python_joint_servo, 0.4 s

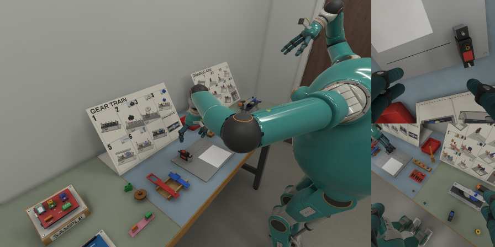R joints 65 91 13 136 -56 90 -48, 286 -199 407, 45 44 -78, 61 -79 -9, 126, tips 0 -75 146, 12 74 147, -12 74 147. L joints 57 83 -45 108 -95 74 107, 480 343 98, 22 -10 -97, 39 92 -1, 83, tips 0 54 146, 12 -47 147, -12 -46 146. Torso joints 467. Base. Camera 31 897 589, 57 -64 -51, -76 -65 -2
right.servo_j([1.142, 1.593, 0.219, 2.380, -0.985, 1.568, -0.838])
right.gripper.move(0.126)
right.move_thumb(0.000, -0.075, 0.146)
right.move_index(0.012, 0.074, 0.147)
right.move_middle(-0.012, 0.074, 0.147)
left.servo_j([1.001, 1.446, -0.787, 1.890, -1.663, 1.290, 1.860])
left.gripper.move(0.083)
left.move_thumb(0.000, 0.054, 0.146)
left.move_index(0.012, -0.047, 0.147)
left.move_middle(-0.012, -0.046, 0.146)
torso.move(0.467)
base.move(0.000, 0.000, 0.000)

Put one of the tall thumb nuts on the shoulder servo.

left.servo_j([1.054, 1.375, -0.803, 1.935, -1.705, 1.316, 1.682])
left.gripper.move(0.053)
left.move_thumb(0.000, 0.041, 0.140)
left.move_index(0.012, -0.028, 0.130)
left.move_middle(-0.012, -0.027, 0.130)
